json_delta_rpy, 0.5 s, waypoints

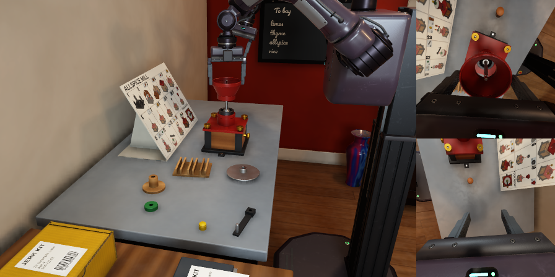R 479 -296 303, 24 20 -95, 97 -5 24, 64. L 475 -8 255, 0 0 -100, -97 -24 0, 104. Base. Camera 287 1181 553, 19 -90 -40, -98 -21 -1

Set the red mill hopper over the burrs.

{"right": {"position": {"x": -0.5, "y": -0.7, "z": -0.1}}, "left": {"position": {"x": -0.8, "y": 0.2, "z": -37.1}, "rotation": {"roll": 0.0, "pitch": -0.1, "yaw": 0.0}, "grip": 0.90}, "base": {"forward": 0.1, "left": 0.1, "turn_left": 0.0}}
